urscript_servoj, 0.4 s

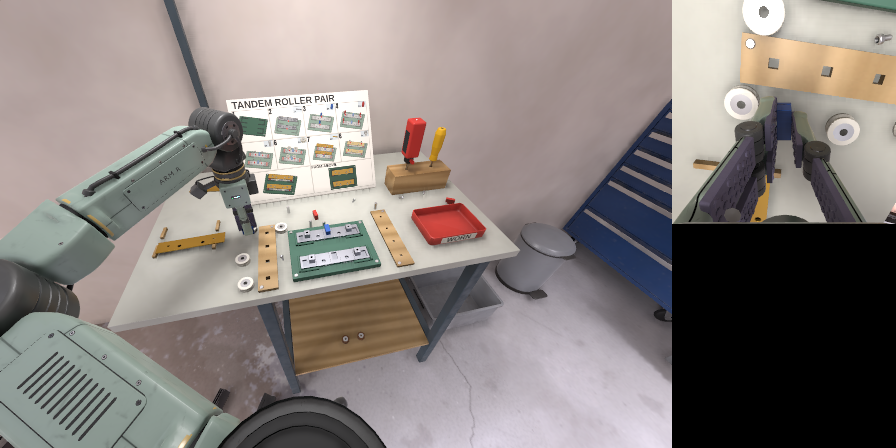R joints -54 101 80 96 -101 -98 44, 743 45 56, 1 1 -100, -100 -4 -1, 11. Torso joints 600. Base. Head -18 43. Camera 235 -26 486, 70 -23 -68, -31 -95 0
servoj([-0.9444, 1.7643, 1.4049, 1.6834, -1.7671, -1.7089, 0.7624])
rq_move(231)
set_torso([0.600])
set_base([0.000, 0.000, 0.0000])
set_head([-0.3128, 0.7422])

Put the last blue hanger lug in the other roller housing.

servoj([-0.8685, 1.7339, 1.3324, 1.8946, -1.7986, -1.7435, 1.2617])
rq_move(254)
